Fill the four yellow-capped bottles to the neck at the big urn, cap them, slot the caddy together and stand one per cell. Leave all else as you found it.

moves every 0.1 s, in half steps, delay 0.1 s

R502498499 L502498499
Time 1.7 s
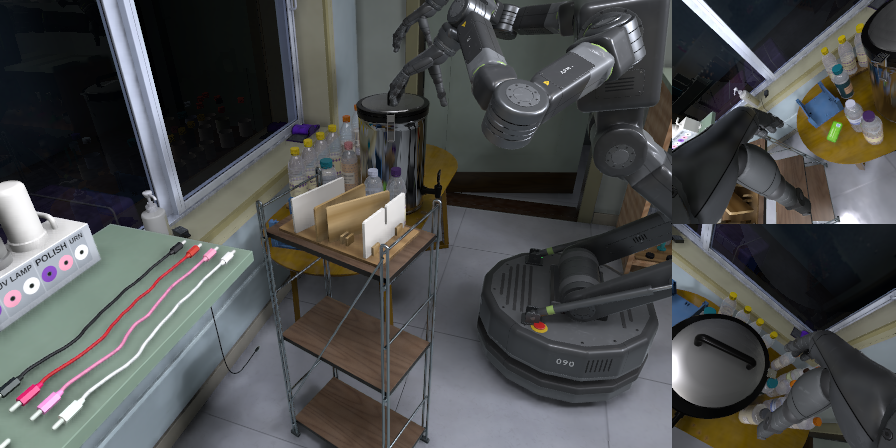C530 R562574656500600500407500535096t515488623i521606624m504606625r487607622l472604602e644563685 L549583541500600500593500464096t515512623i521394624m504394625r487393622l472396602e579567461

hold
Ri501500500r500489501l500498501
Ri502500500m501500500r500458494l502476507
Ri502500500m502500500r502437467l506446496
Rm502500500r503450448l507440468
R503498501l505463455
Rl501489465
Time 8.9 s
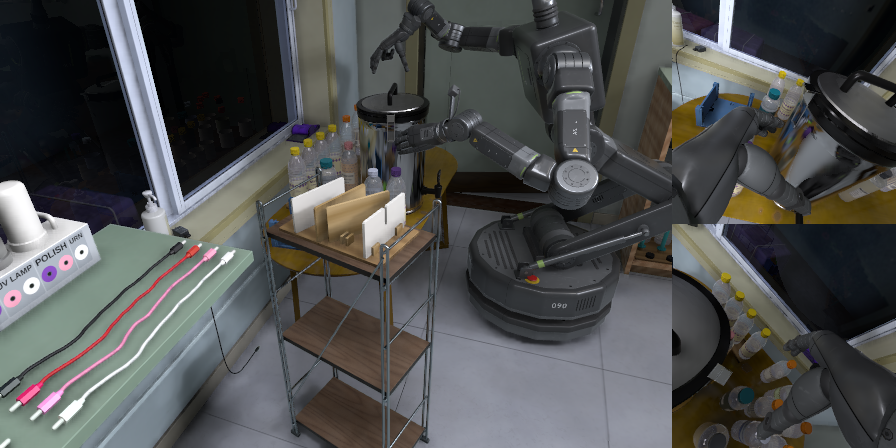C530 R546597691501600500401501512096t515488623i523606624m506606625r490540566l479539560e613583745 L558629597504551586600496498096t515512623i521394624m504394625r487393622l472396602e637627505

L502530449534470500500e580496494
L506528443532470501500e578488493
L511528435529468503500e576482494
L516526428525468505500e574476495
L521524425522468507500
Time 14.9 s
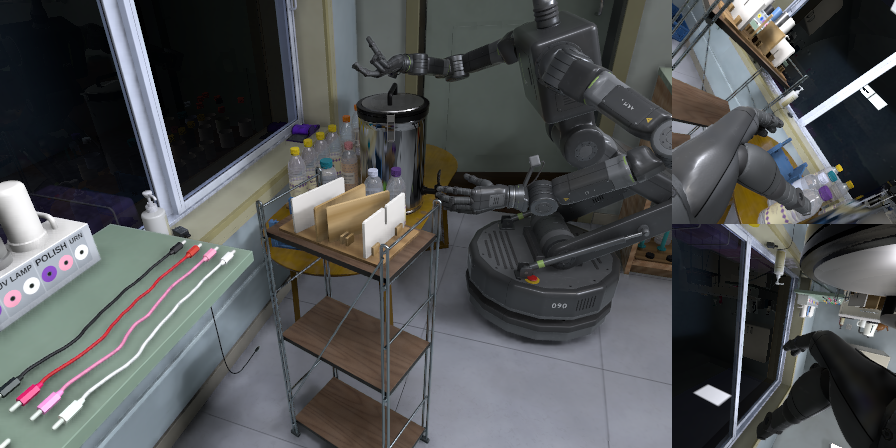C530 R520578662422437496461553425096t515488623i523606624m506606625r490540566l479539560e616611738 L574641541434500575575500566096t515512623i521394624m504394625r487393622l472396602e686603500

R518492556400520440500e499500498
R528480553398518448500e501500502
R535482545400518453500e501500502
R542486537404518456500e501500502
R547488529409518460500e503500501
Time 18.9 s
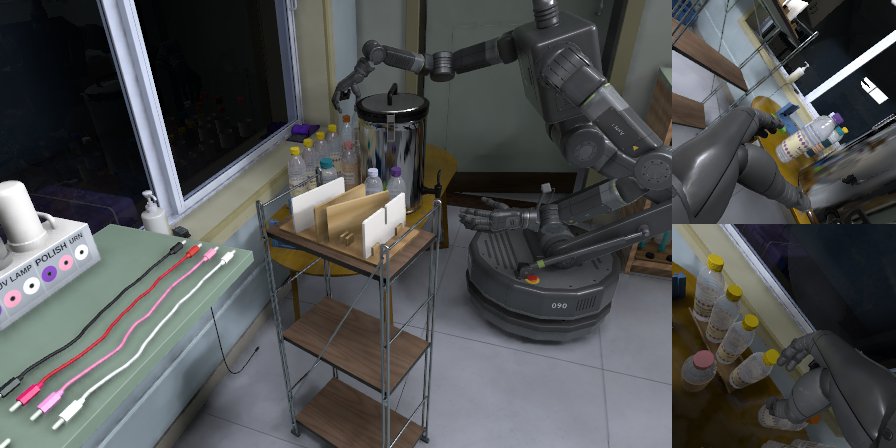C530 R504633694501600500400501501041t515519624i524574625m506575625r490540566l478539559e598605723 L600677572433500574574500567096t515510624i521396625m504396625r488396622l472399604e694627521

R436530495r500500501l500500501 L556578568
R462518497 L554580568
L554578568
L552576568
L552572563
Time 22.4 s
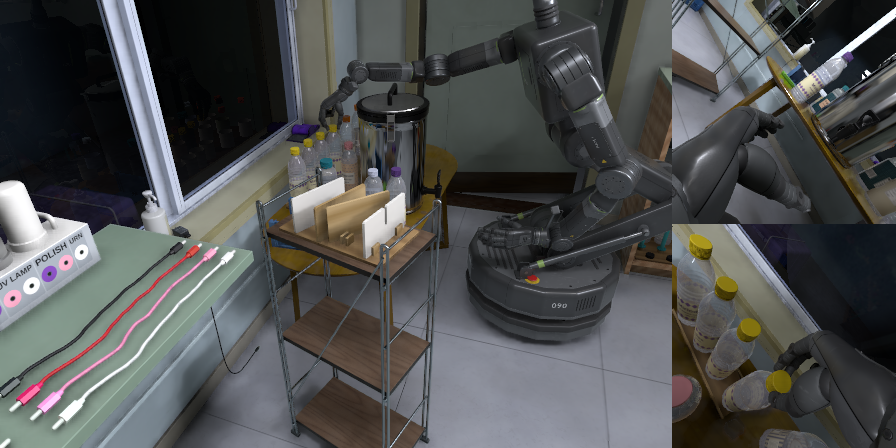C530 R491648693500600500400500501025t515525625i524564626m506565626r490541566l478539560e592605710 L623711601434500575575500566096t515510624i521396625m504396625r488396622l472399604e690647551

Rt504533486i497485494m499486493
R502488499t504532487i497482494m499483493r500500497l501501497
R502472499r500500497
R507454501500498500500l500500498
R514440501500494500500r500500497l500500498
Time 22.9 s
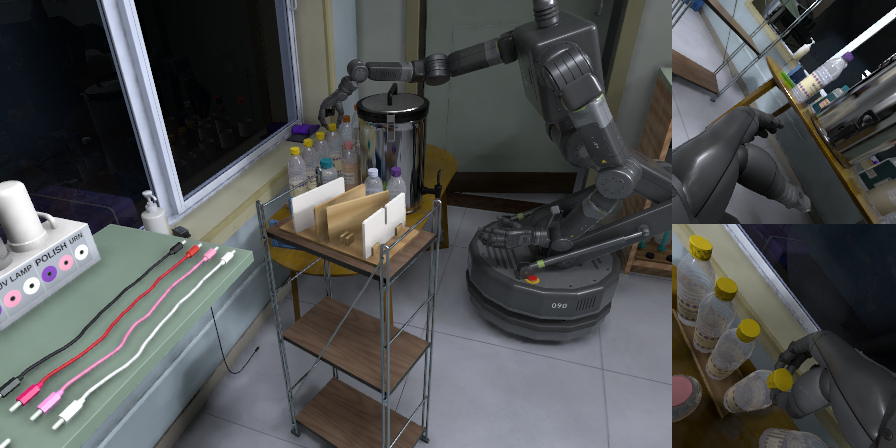C530 R491646693500600500400500501022t515529624i525565625m505566625r490541562l479540556e591604710 L622711601434500575575500566096t515510624i521396625m504396625r488396622l472399604e690647551

R527428504500488500500
R538414507500484500500r500500497l500501498
R550406510499478498500e520476555
R563402512499472498500
R570402513500468500500r499501499l500501498
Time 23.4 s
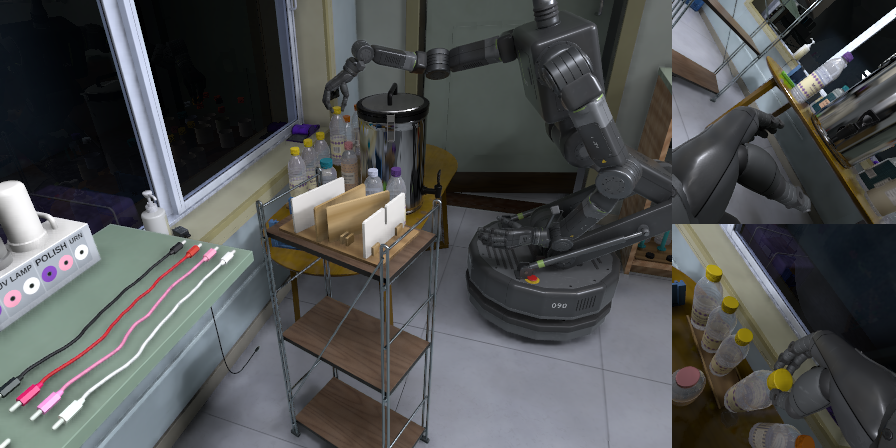C530 R496631694500600500400500493022t515528624i525565625m505566625r491540558l479540553e594600719 L622711601434500575575500566096t515510624i521396625m504396625r488396622l472399604e690647551

R573400513500468500500
R572400512499468498500
R572400512499468498500r500501499
R575404510499466498500
R581408507500466500500
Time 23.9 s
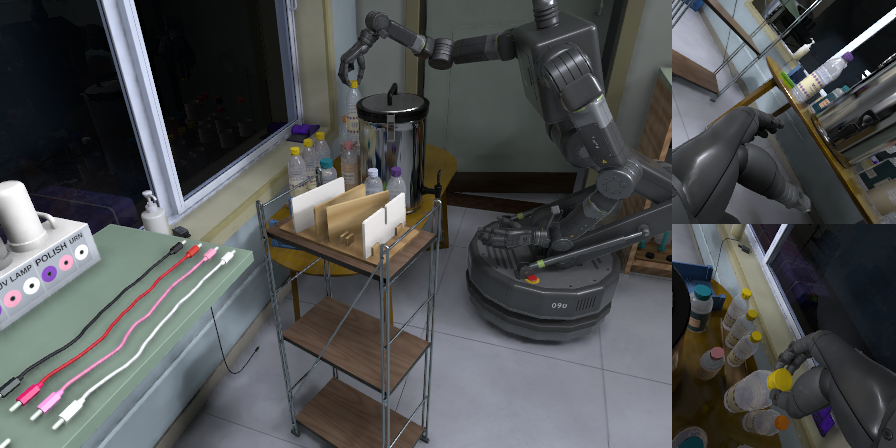C530 R513608697500600500405500468022t515528624i525565625m505566625r490541557l478541551e600594731 L623711601434500575575500566096t515510624i521396625m504396625r488396622l472399604e690647551

R588418499499464498500
R593430492499464498500
R600444483499464498500e528486531
R608454477500464500500e530492531
R611462471499464498500e530496527
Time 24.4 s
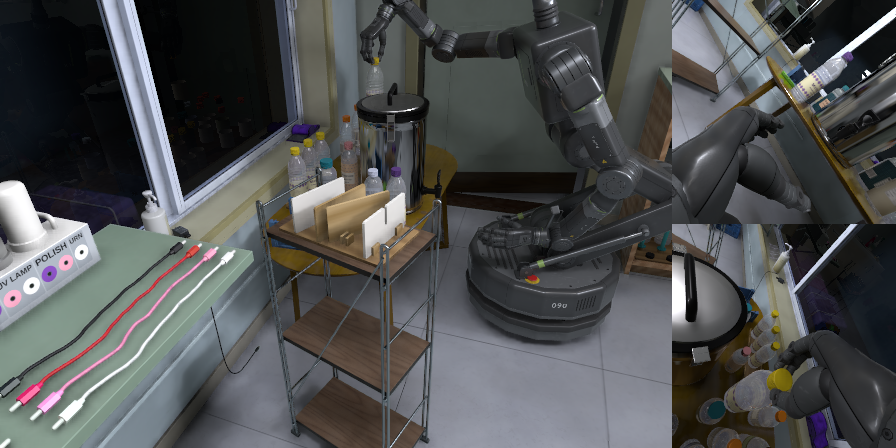C530 R533589697500600500418500442022t515528624i525565625m505566625r490542556l478541551e606589738 L623711601434500575575500566096t515510624i521396625m504396625r488396622l472399604e690647551

R614470467501462497500e527498524
R610478464499462498500e534488530
R604492461499462498500e533494528
R594508455499460498500e525506518
R585530446499460498500
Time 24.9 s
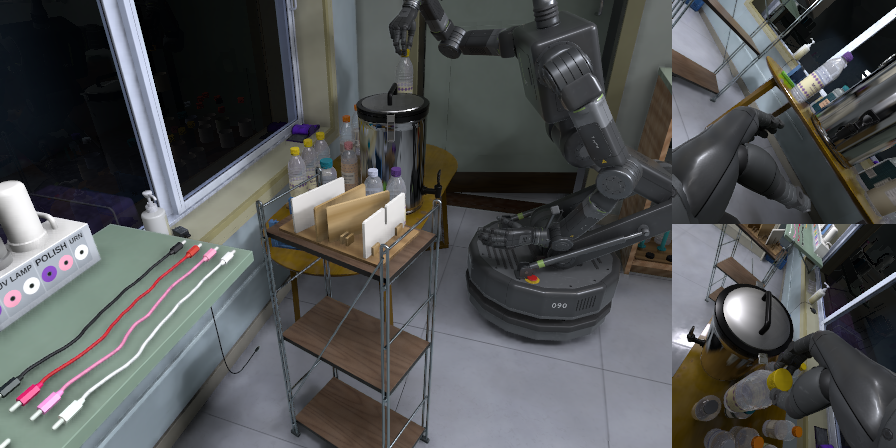C530 R562582689499600500442500418022t515528624i525565625m505566625r490542556l478541551e614587745 L622711601434500575575500566096t515510624i521396625m504396625r488396622l472399604e690647551

R575550437498460496500
R568566432498458496500
R563576431499458498500
R562578429499458498500
R561578431499460498500
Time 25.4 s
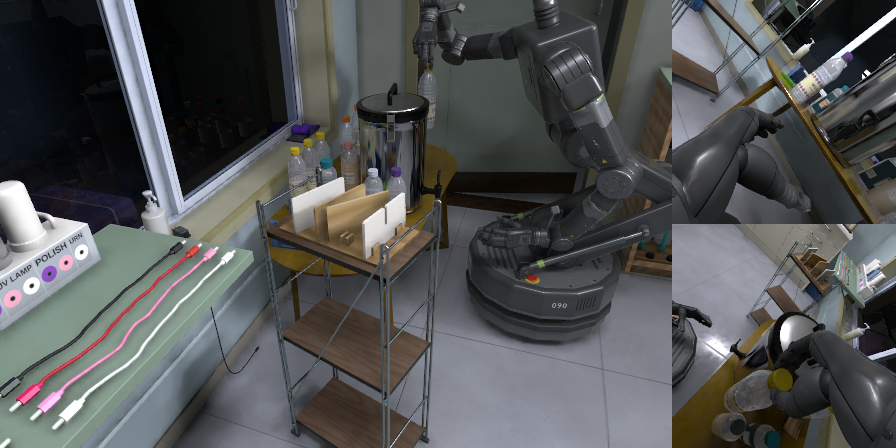C530 R580594674500600500473500404022t515528624i525565625m505566625r490542556l478541551e617596745 L623711601434500575575500566096t515510624i521396625m504396625r488396622l472399604e690647551

R561578431499460498500i496481494m500484494r500501499
R558580431498462501500
R555580432498464501500
R549584431500470500500
R543586432500476500500
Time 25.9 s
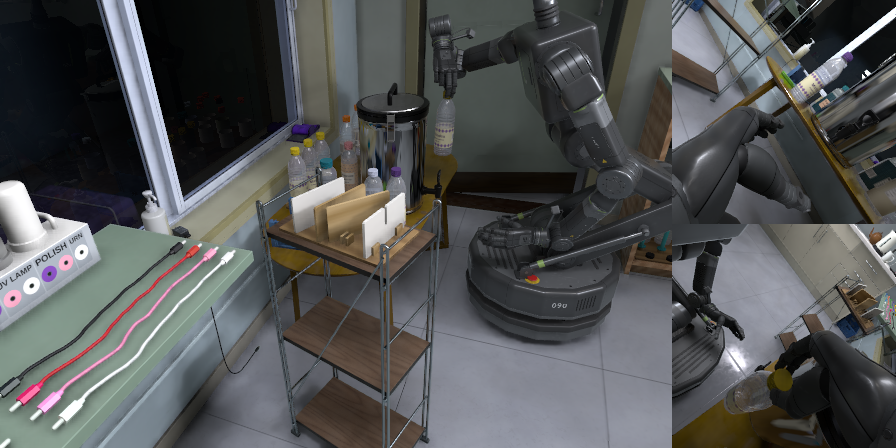C530 R592612659500600500503500400022t515528624i523565626m506566625r490543556l478541551e615609739 L623711601434500575575500566096t515510624i521396625m504396625r488396622l472399604e690647551

R539590432500484500500
R532592433500490500500
R530594432
R528594433498498501500
R526594434498498501500
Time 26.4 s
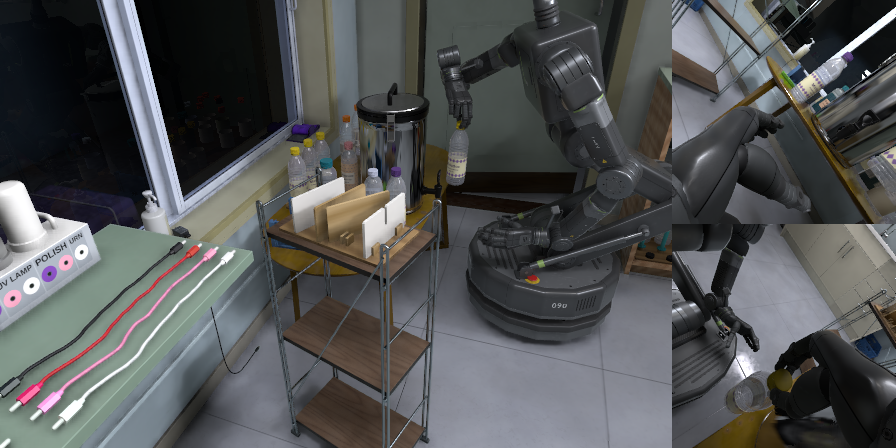C530 R602636641501600501519501402022t515528624i523565626m506566625r490543556l478541551e615623729 L623711601434500575575500566096t515510624i521396625m504396625r488396622l472399604e690647551

R526594434
R525596432500498500500
R526596434500496500500
R524592435
R523586440498498501500
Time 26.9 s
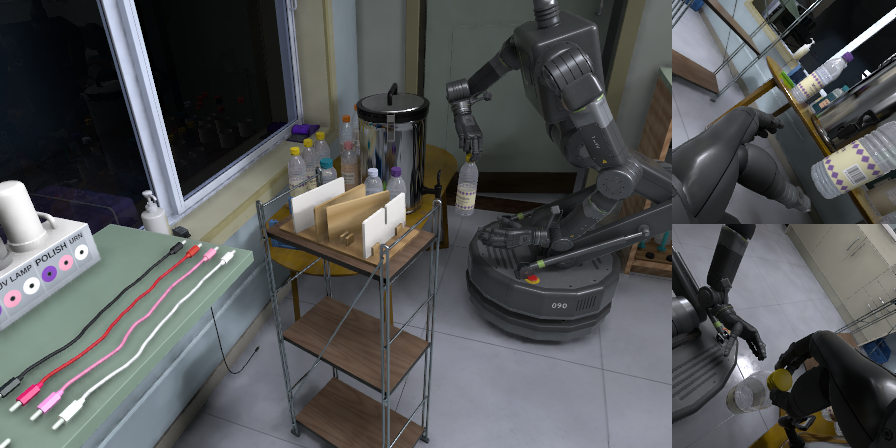C530 R608658626501600501520500402022t515528624i523565626m506566625r490543556l478541551e620636718 L623711601434500575575500566096t515510624i521396625m504396625r488396622l472399604e690647551

R521574446
R518564457498498501500
R513544468
R506522486
hold
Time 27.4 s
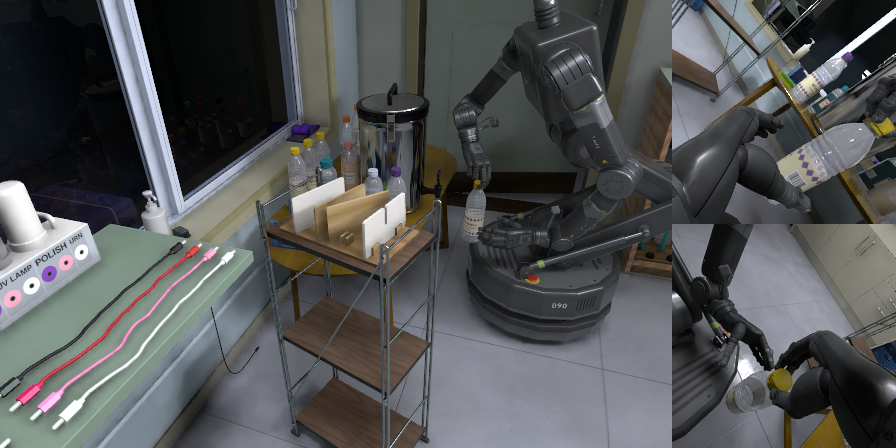C530 R613677613501600500523500403022t515528624i523565626m506566625r490543556l478541551e624644708 L623711601434500575575500566096t515510624i521396625m504396625r488396622l472399604e690647551

hold
hold
hold
hold
R498500501
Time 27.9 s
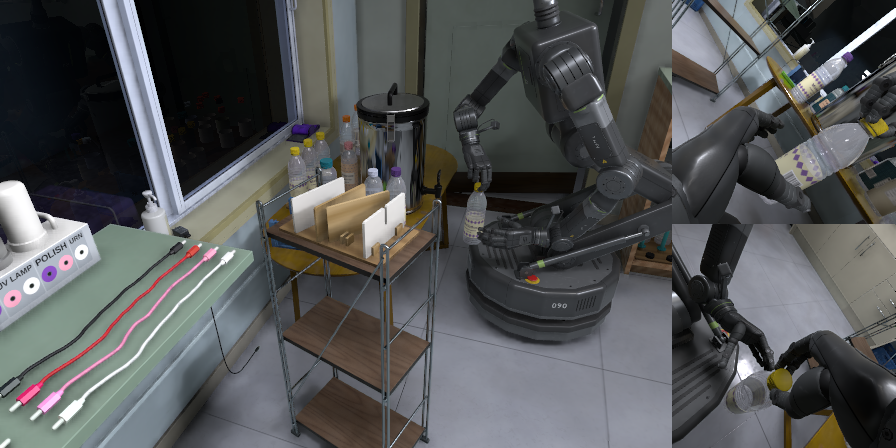C530 R613678612500600500523500403022t515528624i523565626m506566625r490543556l478541551e625645708 L623711601434500575575500566096t515510624i521396625m504396625r488396622l472399604e690647551

hold
hold
hold
Rt503531487 L479498516t500496501i500502501m500503500r500503500l500503501
L457496534t500490500i500508500m500508500r500508500l500507503
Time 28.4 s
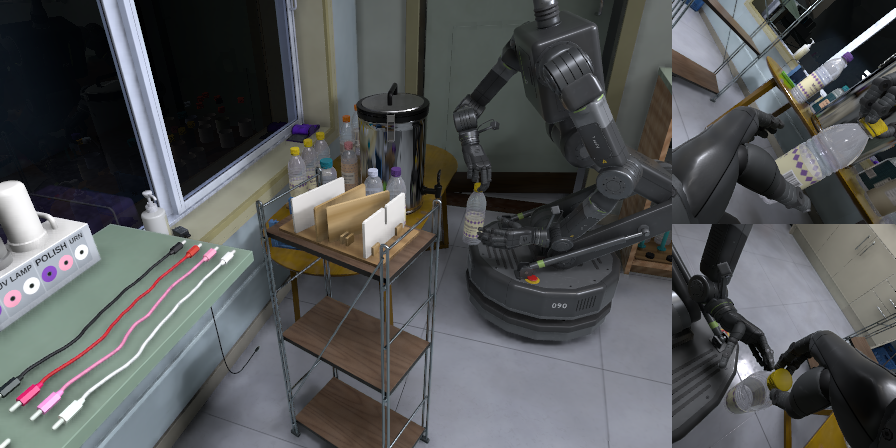C530 R613679612500600500522500403022t515528624i523565626m506566625r490543556l478541551e625645708 L623711601434500575575500566096t515510624i521396625m504396625r488396622l472399604e690647551

L438496553t500488500i500511500m500512500r500512500l500505502
L435496561t500497500i500504500m500501500r500505500l500499500
L440498561t500494500i500503500m500503500r500505500l499500500
L451498553t500498500i500503500m500503500r500502500
L466500538r500503500
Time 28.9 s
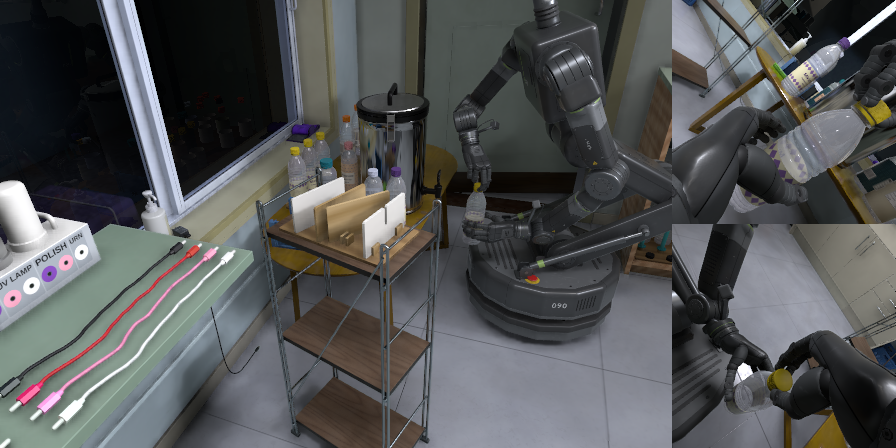C530 R613679612500600500522500403022t514528624i523565626m506566625r490543556l478541551e625645708 L610710612434500575575500566080t515499625i521406626m504404625r488406622l473407608e685651558

L480498522t500498500i500501500m500501500
L491498509t500490500i500504500m500502500
Lt500499500i500501500m500501500
Lt500497500i500502500m500502500r500505500l500499500
Lt500496500i500502500
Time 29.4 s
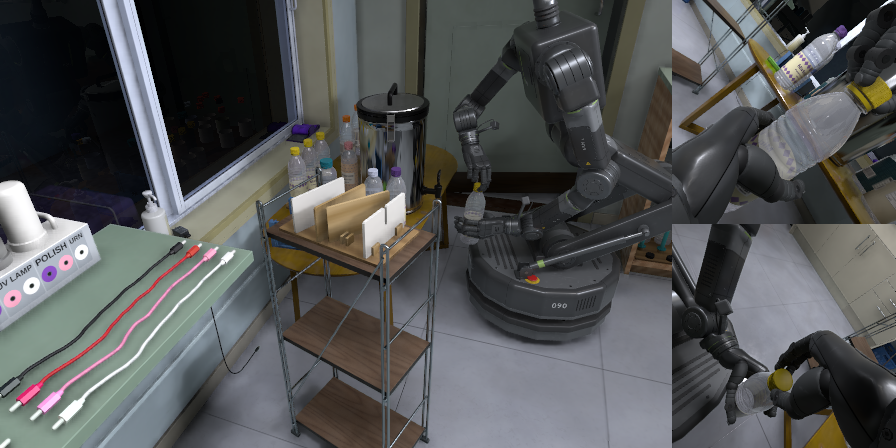C530 R613679612500600500522500403022t514528624i523565626m506566625r490543556l478541551e625645708 L605710618434500575575500566067t515492625i521411625m504409625r488409622l473410609e682653562

Lt500497500i500501500
Lt500501500i500508500m500507500r499508500
Lt502486500i502504501m499504502r497504501
Lt502484500i503504501m499508499r498508500
Li502504501m499508499r498507499l500501500
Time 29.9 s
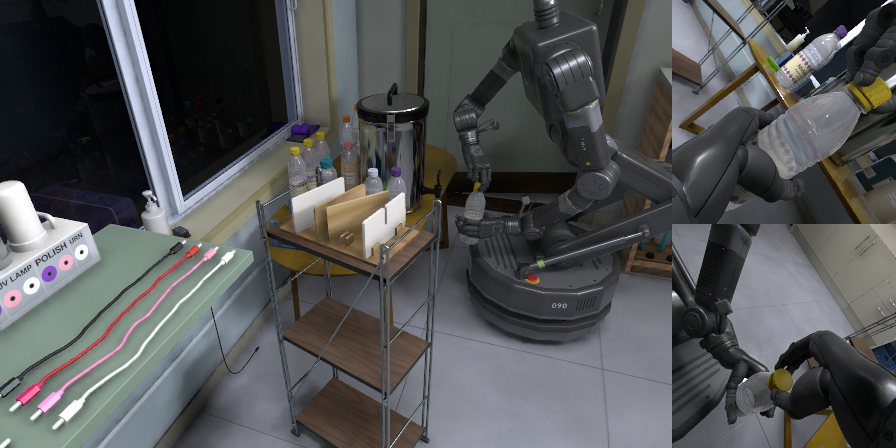C530 R613679612500600500522500403022t514528624i523565626m506566625r490543556l478541551e625645708 L605710618434500575575500566059t516489625i521417626m504414626r486418622l473409609e682653562

Lt500493500m500508499r499508499l500504501
L499500498500500500500t500496500i500505500m500508498r500506500
Li500505500m500508498r500505500l501503501
Lt501496500i500505500m500508498r500506500
L500498500i499504500m500507498r500506499l501501501
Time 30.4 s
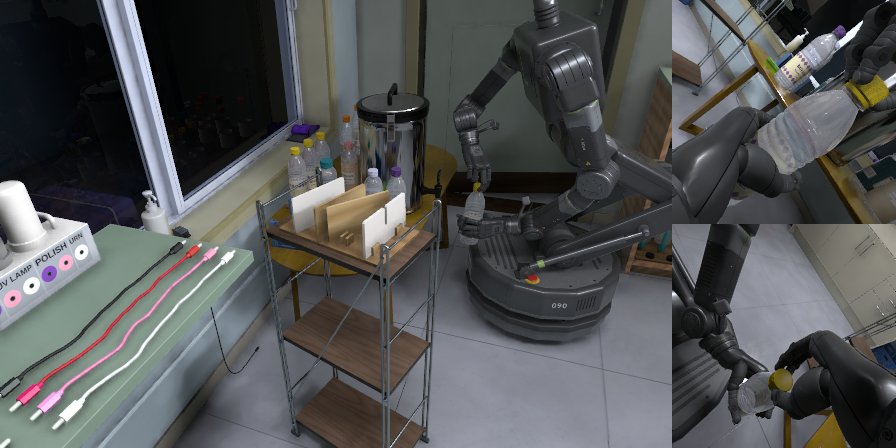C530 R613679612500600500522500403022t513528624i523565626m506566626r490543556l478541551e625645708 L605710618433500575575501567043t516482625i523422627m503425624r485427621l472410609e682653562

hold
Rt506531488i498481493m500483493
Li500504500m501506499r501506499
Li500505500
Li500505500m500504501
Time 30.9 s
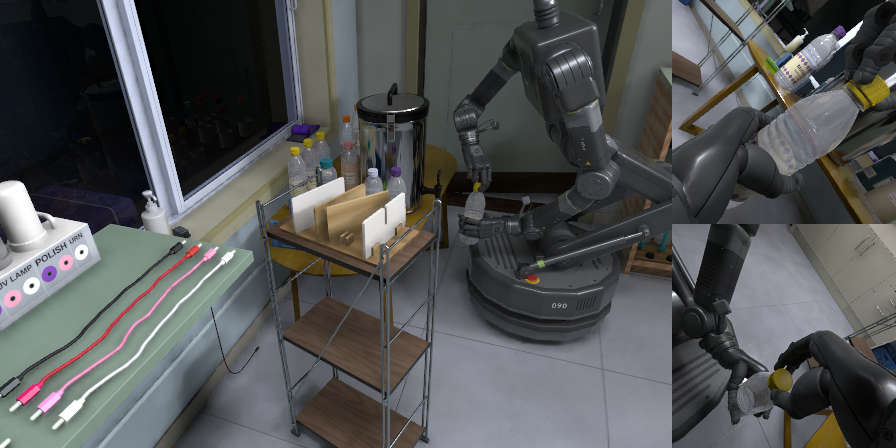C530 R613678612500600500522500403022t514528624i524565626m506566625r490543556l478541551e625645708 L605710618433500575575501567039t517484625i522427627m503434622r486432621l472410609e682653562

Lt500492500i500505500m500506498r500503499l501500500
hold
Li500505500
hold
Lm500503499
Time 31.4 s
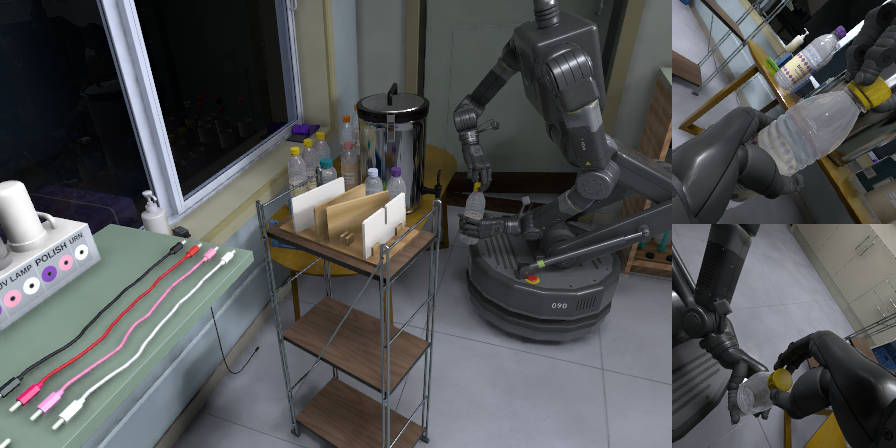C530 R613678612500600500522500403022t515528624i525565626m506566625r490543556l478541551e625645708 L605710618433500575575501567036t517485625i523430627m504438621r486434621l472411609e682653562

Rt505531488i496481492
hold
hold
hold
hold
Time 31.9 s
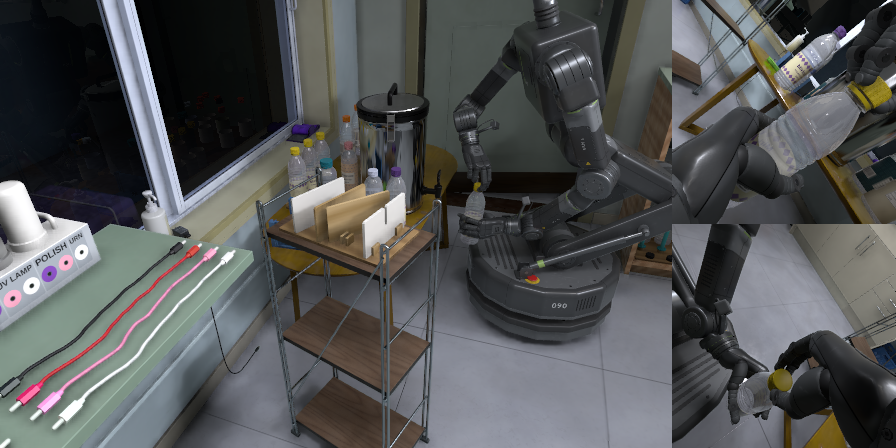C530 R613678612500600500522500403022t515528624i524565625m506566625r490543556l478541551e625645708 L605710618433500575575501567036t516485625i523430628m504438622r486434621l472411609e682653562

hold
hold
L499500503
hold
hold
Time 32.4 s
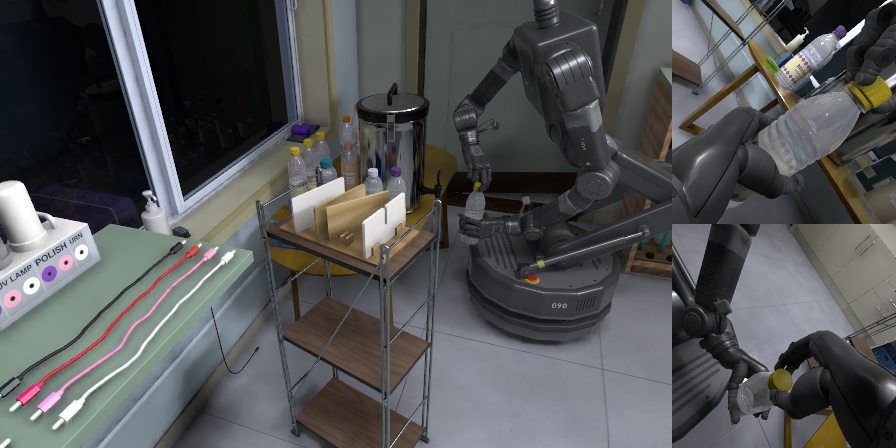C530 R613678612500600500522500403022t515528624i524565625m506566625r490543556l478541551e625645708 L605710618434500575575501566036t516485625i523430628m504438622r486434621l472411609e682653562

L500498500
hold
Lt500496500i500502500m500501500r500501500
Rt506532487 Lt501500500i500500501m500501500r500501500l501500500
Lt500501500i500499500m500499500r500499500l500499500
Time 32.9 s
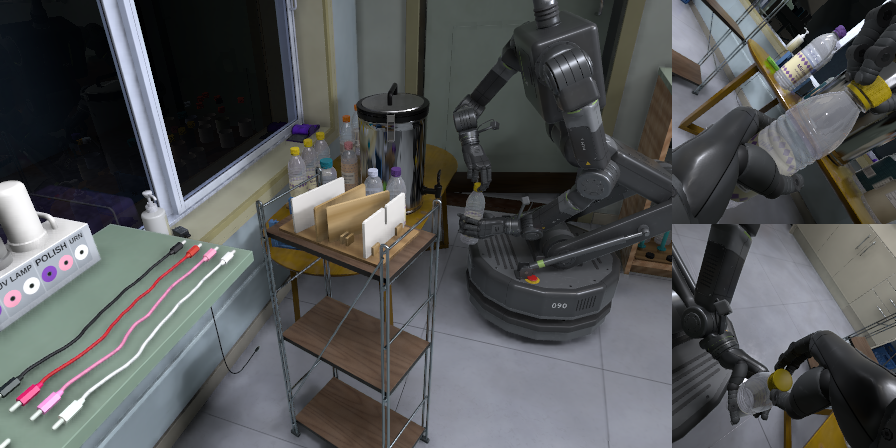C530 R613679612500600500522500403022t515528624i524565625m506565625r490543556l478541551e625645708 L605710618434500575575501566036t516485625i523430628m504438622r486434621l472411609e682653562

Lt500501500i500499499m500498500r500498500l500498499
Lt500501500i500499499m500497500r500497500l500497499
Lt500502500i500498500m500497500r500497500l500496499
Lt499506500i499492499m500488502r500492500l501493497
Lt499511499i498485498m500482503r500486500l500490496
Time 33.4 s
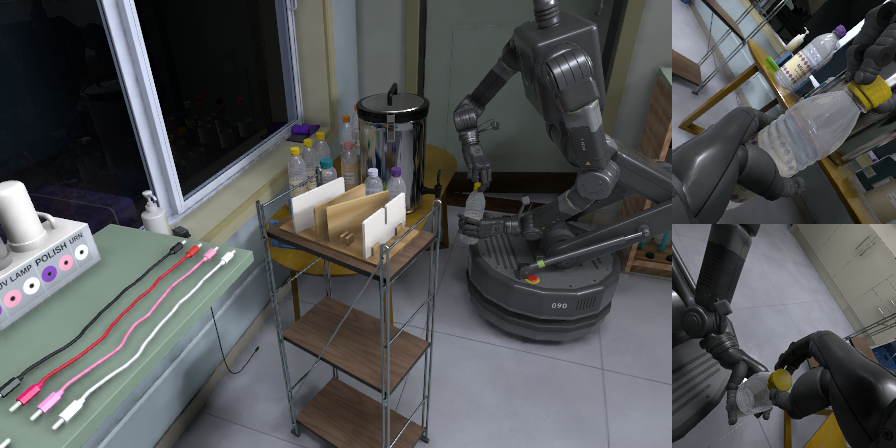C530 R613679612500600500523500403022t516528624i524565625m506565625r490543556l478541551e625645708 L605710618434500575575501566044t516489625i523427627m503435622r486431621l472409608e682653562

Lt499516498i498483498m500478502r500481500l501492496
Lt499511499
Lt500504499i500495499r501492500
Lt500498500m501497500
Li500501500
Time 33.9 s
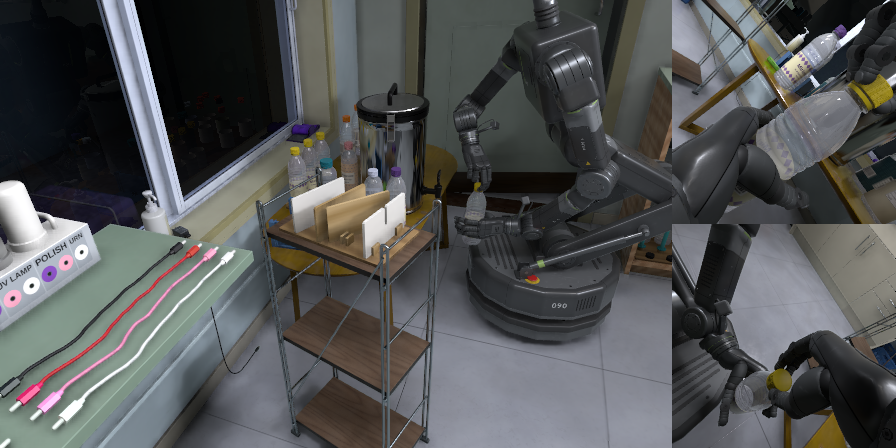C530 R613678612500600500523500403022t517528624i524565625m506565625r490543556l478541551e625645708 L605710618434500575575500566081t515505624i521409625m503411625r487410621l473402606e682653562

hold
Rt503532487i497481493m500485493 L499498503502500504500
L496496509505500509500l499498499
L495494512504500512500
L495496507502500508500t500497500l499505502
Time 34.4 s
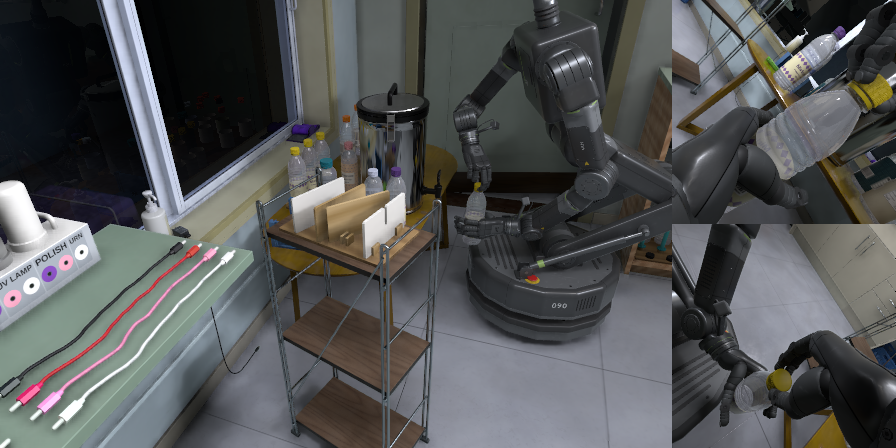C530 R613678612500600500522500403023t517527624i524565625m507565625r490543556l478541551e625645708 L605710618434499575575501566078t515503624i521409625m504410625r487409621l473402606e681654563

L499498503502500504500t500492501i500504500m500502500r500506500l500510503
Lt500491501i500505500l500501501
L500498500t500491501i500505500m500503500r500506500l499500500
Lt500493500i500507500m500506500r500507500
Lt502483501i501505501m499504502r499505501
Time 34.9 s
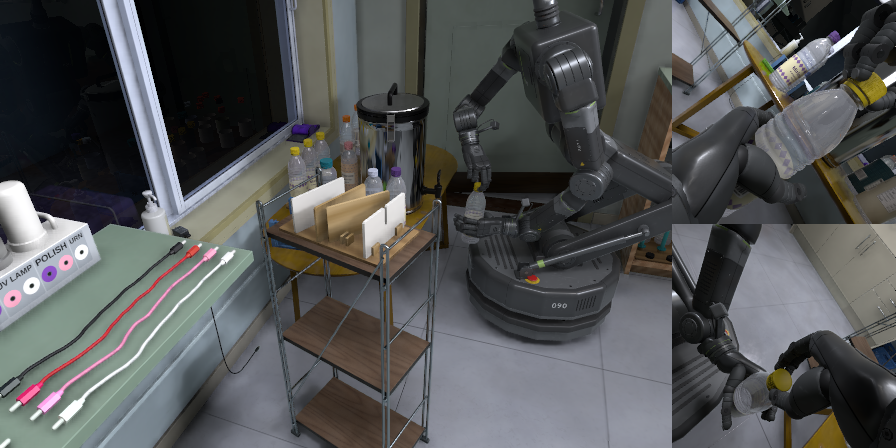C530 R613678612500600500522500403023t516528624i524565625m507565625r490543556l478541551e624645708 L604710620434494575575503567068t515495625i521414625m504412625r487415621l473409609e679654565

Li502504501m498504501r498507500
Lt501485500i502504501m499508499r498507500l500499500
Lt501484500m500508499r499507499
Lt501484499i500504501m500508498r500507499
Lt501485499i500504501m500508498r500506499
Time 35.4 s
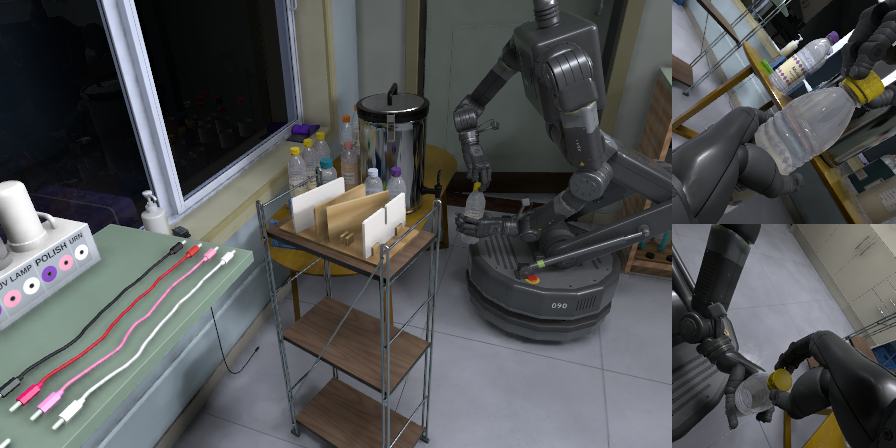C530 R612678612500600500522500403023t515528624i524565625m507566625r490543556l478541551e624645708 L604710620434494575574504567047t516483625i523422626m503422625r486426622l472408608e678654565

Lt501485499m500508498r500505500
Li499505500m501507498r500505500
hold
hold
Lm500506499r501506499
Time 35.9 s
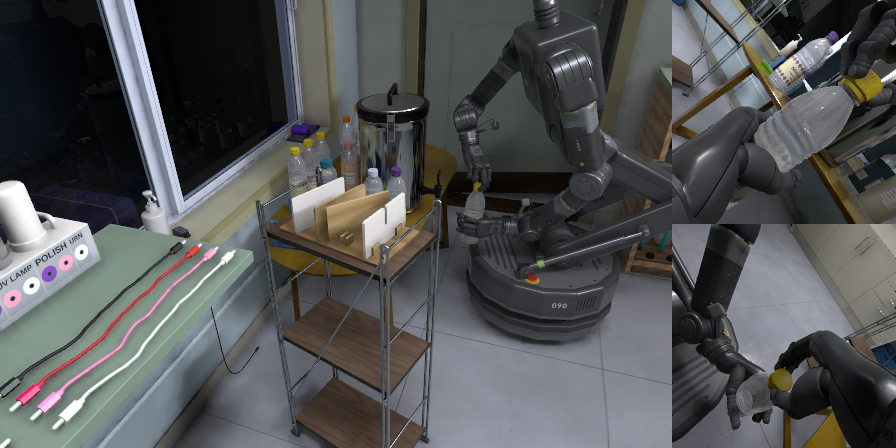C530 R612678612500600500522500403023t514528624i524565625m507566625r490543556l478541551e624645708 L604710620434494574574504567036t516479626i523425627m504433622r486433621l472407608e679654565

hold
Lm500506499r501506499
Lm500506498r500506499
Lt501490499m500506498r500506499
Li500502500m500506498r500506498
